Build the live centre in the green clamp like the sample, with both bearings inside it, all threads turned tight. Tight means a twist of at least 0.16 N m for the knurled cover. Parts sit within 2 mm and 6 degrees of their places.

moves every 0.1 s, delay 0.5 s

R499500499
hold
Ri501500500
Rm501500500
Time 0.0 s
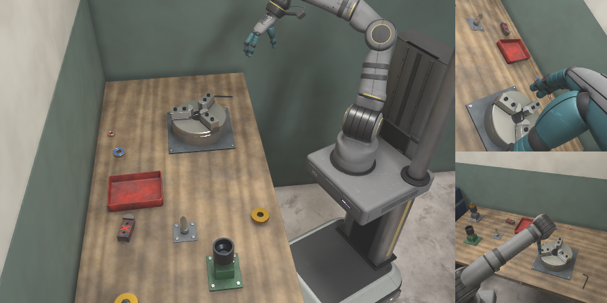C542 R526686577500600500413500450081t513490603i520589604m505590605e611662554

Ri502500500m502500500
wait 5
R499497500
R499490500e499491500
R499481500e499482500
R499475499e500475500
R499475499e501473500
R499480499e501478500
hold
hold
hold
hold
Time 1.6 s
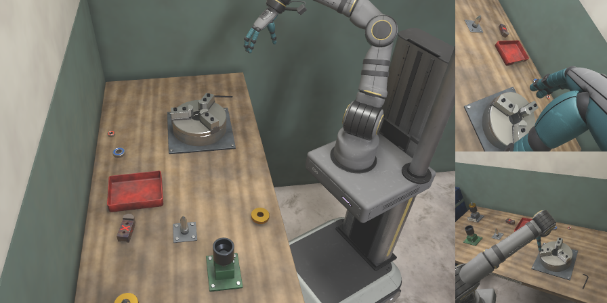C542 R526680577500600500413500450081t513490603i520589604m505590605e611655554

B502499498
B508494490
B518487478
B529479465
B538472454
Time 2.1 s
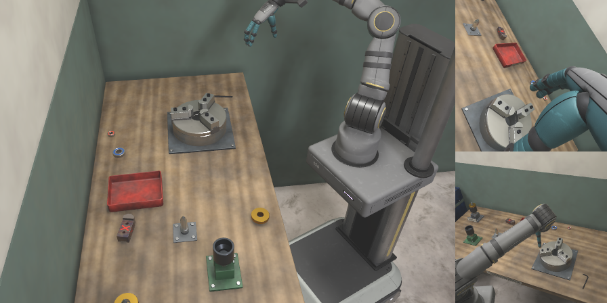C542 R526676577500600500413500450081t513490603i520589604m505590605e611652554

B544466446
B548463440
B549462438
B548463440
B545466445
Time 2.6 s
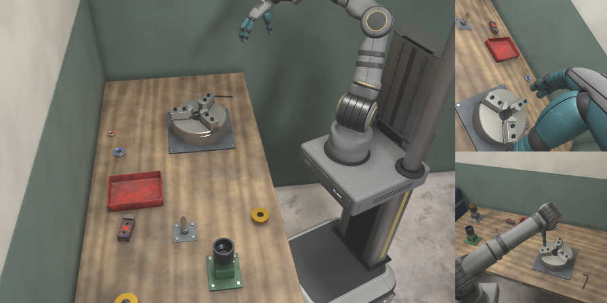C542 R519676584500600500410500457081t513490603i520589604m505590605e599652556

B539471452
B530477463
B520485475
B510493488
hold
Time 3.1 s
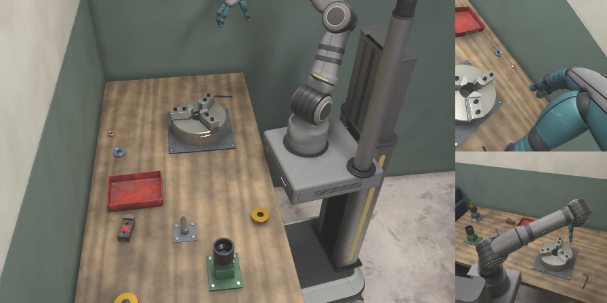C542 R502676611500600500402500478081t513490603i520589604m505590605e574652565

hold
hold
hold
hold
R498499499
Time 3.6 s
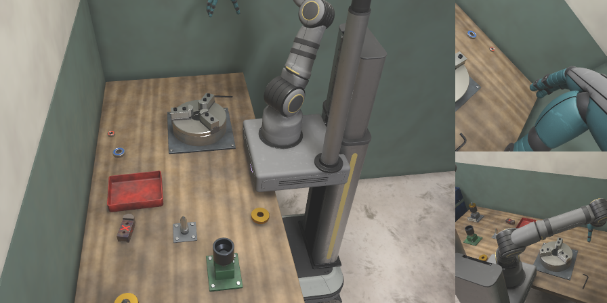C542 R496676624500600500401500488081t513490603i520589604m505590605e565652569

R494495498501502499500
R487489496503506499500
R479483493505509498500
R469478489507513498500
R459474485509516498500
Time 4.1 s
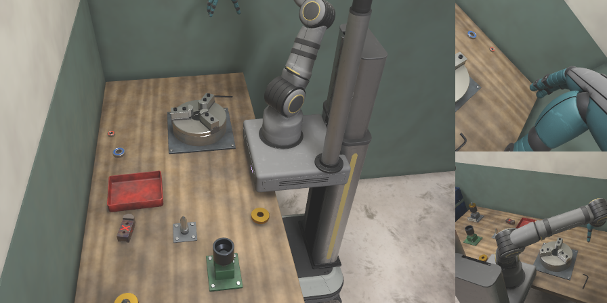C542 R496676624500600500401500488081t513490603i520589604m505590605e565652569

R447473479510518499500
R436475474511520500500
R424481468511521501500
R414492463511521502500
R404506458510520503500
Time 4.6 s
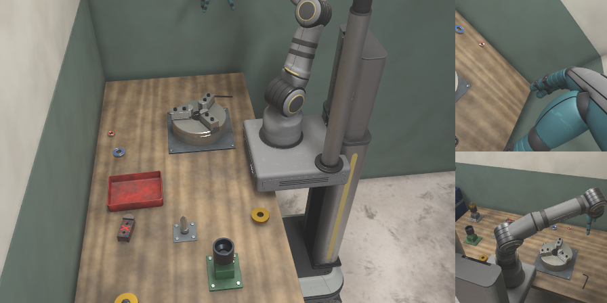C542 R488669621503600507400503502081t513490603i520589604m505590605e559648563

R398522454509518505500e435504463
R395541452507516506500e432512465
R397562453504515507500e432520470
R402581454500513507500e432528473
R411597457497512507500e435534478
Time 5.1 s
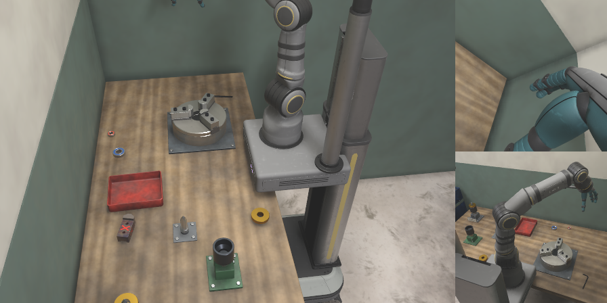C542 R458662609506598520405500530081t513490603i520589604m505590605e539642549

R424609460494511506500e439539483
R438617464492511505500e445543487
R452618468490511505500e451545491
R465614472489510504500e459544494
R477606477488510503500e466542497
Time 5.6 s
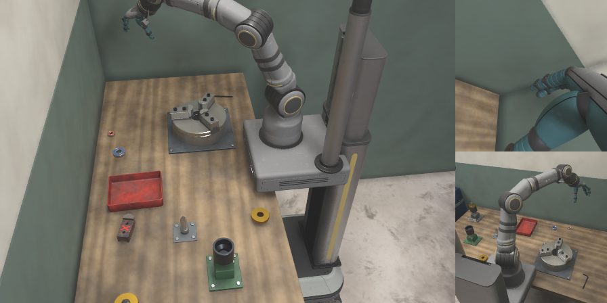C542 R418686590504597524413491549081t513490603i520589604m505590605e511651537

R487594481489509503500e473537499
R494578486490508502500
R498559489492506502500
R500539493494504501500
R500522496
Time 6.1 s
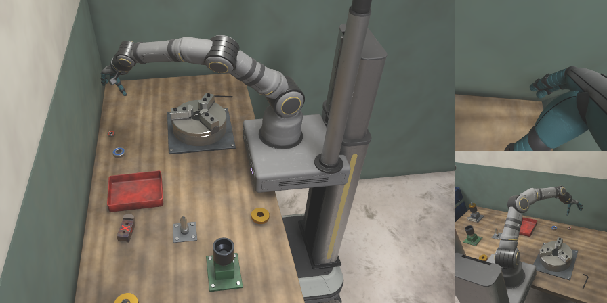C542 R398732577502599511422494563081t513490603i520589604m505590605e491668533

hold
hold
hold
hold
hold
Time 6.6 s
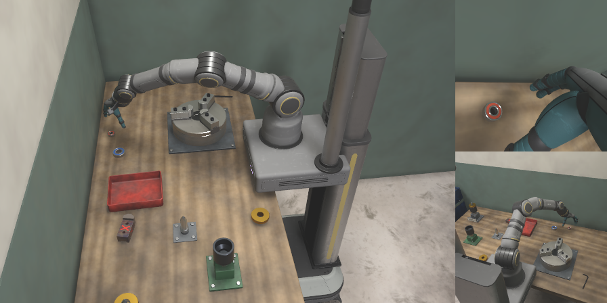C542 R396756572500600500428500569081t513490603i520589604m505590605e485678533

hold
R500499501
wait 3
R498502501t500504501i500493501m500496500
R496505501t500510501i500487501m500490500
R493507500t500511501i500486501m500488500
R492508500t500513500i500489500m500488500
R491509500t500511500i500489500m500488500
R490510500t500512500i500491500m500488500
R491510500t500506500i500496500m500495500
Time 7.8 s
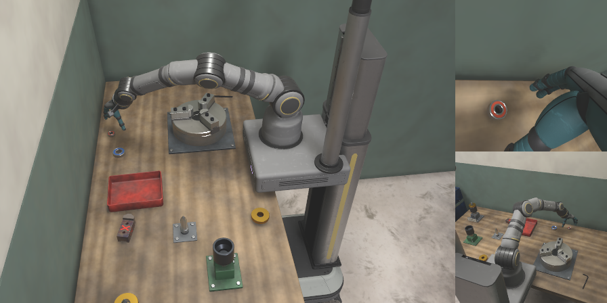C542 R396757572500600500428500569081t513492604i520585605m505588605e485679533

R492511500t500505500i500497500m500495500
R494512500t500499500i500499500m500499500
R495512500t500508499i500495499m500495499
R497513500t500501500i500499500m500498500
R499513501t500506499i500497499m500496499
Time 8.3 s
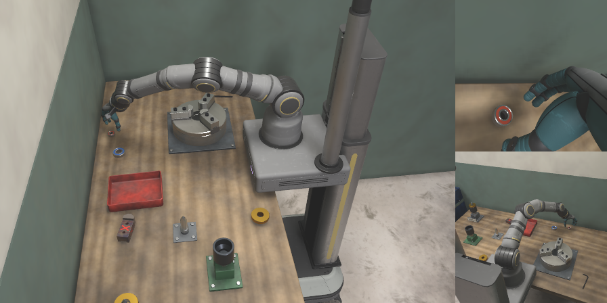C542 R392760572500600500428500570046t513510605i520567606m505569605e482684535

R500512501t500499500i500501500m500500501
R500509500i500501500
R500506500m500501500
hold
hold
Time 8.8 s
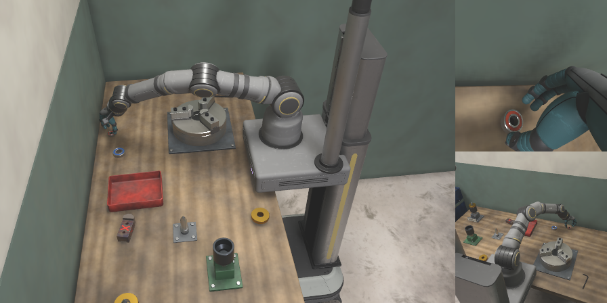C542 R390765572500600500428500570037t513515604i520564605m505565605e481689536

hold
Rt500503500i500498500m500498500
Rt500505500i500495500m500496500
Rm500496500
Rt500504500i500495500m500496500
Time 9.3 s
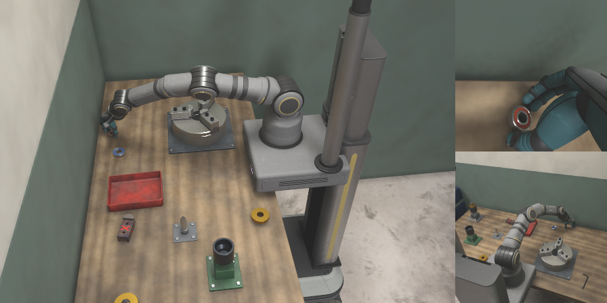C542 R390769572500600500428500570038t513514604i520564605m505564605e480690536

Rt500504500i500495500m500496500
Ri500495500m500496500
Rt500504500i500495500m500496500
Rt500499500i500501500m500496500
Ri500501500m500496500
Rt500504499i500497499m500499500
Rt501511498i499493499m500498499
